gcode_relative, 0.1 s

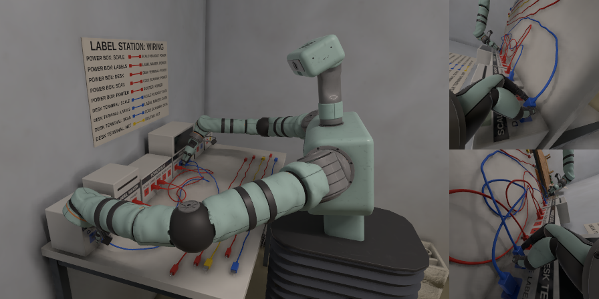R 649 -280 51, 38 0 -92, 1 100 1, 5, tips 14 26 104, 13 51 105, 6 37 53. L 640 300 51, 39 -3 -92, 4 100 -2, 6, tips 11 -26 105, 13 -51 106, 5 -37 56. Base. Camera 131 865 574, 26 -90 -34, -96 -29 4

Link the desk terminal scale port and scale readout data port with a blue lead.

T1 G91 G1 X1.0 Y-0.8 Z-0.5 A-0.1 B-0.8 C0.9 S0.0
T1 M100 (thumb) 1.1 7.2 -4.6
T1 M100 (index) 1.5 -6.6 -5.0
T1 M100 (middle) 0.0 0.0 1.1
T2 G91 G1 X0.0 Y0.0 Z0.0 A0.0 B0.0 C0.0 S0.0
